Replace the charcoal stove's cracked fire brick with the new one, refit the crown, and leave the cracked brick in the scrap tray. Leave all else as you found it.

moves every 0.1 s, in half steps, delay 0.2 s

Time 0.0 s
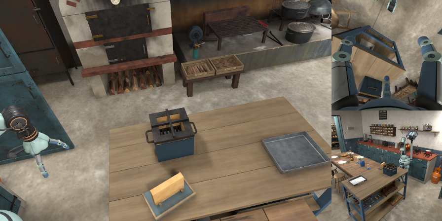C544 R351686377500600500477500597142t500418647i571541647m429541647e287612320

hold
R500496500
R500486500e498486501
R500474500e498472501
R500462500e498462501
R500452500e498460501
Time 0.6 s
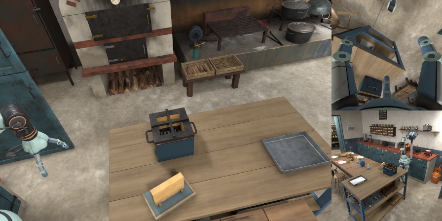C544 R351683377500600500477500597142t500418647i571541647m429541647e287610320

R500448500e498460501
R501454502e498460501
R503456501e498460501
R502460499e498460501
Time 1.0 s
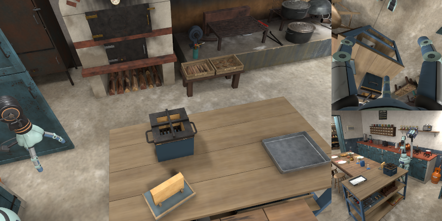C544 R351672378500600500477500597142t500418647i571541647m429541647e287601320

R500460500e498460501
R500460500e498458501
R500460500e498456501
R503458501e498454501
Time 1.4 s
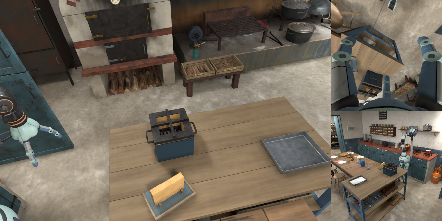C544 R351663378500600500477500597142t500418647i571541647m429541647e286592320

R503456501e498454501
R500458500e498454501
R500458500e497452499
R500464500e498452501
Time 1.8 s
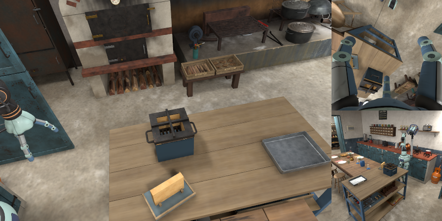C544 R351654378500600500477500597142t500418647i571541647m429541647e286582321

R500476500500500500500e499454503
Re499472503
R499502498
R495504498
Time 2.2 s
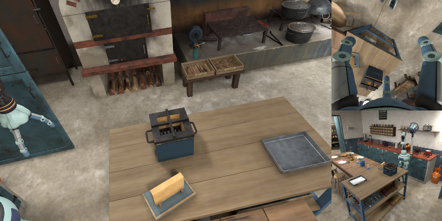C544 R351648378501600501477500597142t500418647i571541647m429541647e286573321

hold
hold
hold
hold
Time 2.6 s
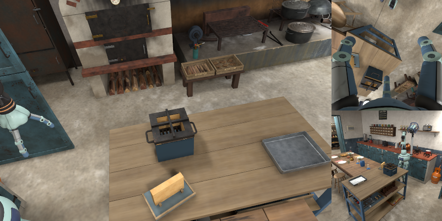C544 R350649377500600501477500597142t500418647i571541647m429541647e286574321

B501502500
B501504500
B502506500
B503508500
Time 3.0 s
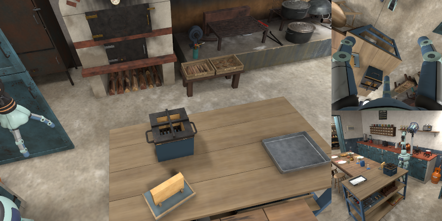C544 R351649378500600501477500597142t500418647i571541647m429541647e286574322

B504510500
B504511499
B504513499
B505515499
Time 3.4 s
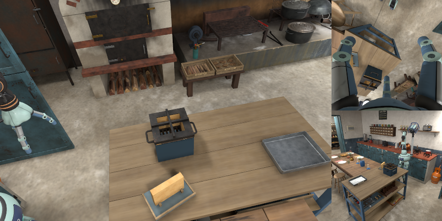C544 R351649382500600501477500597142t500418647i571541647m429541647e287574326

B506517500
B506518500
B507520499
B507521499
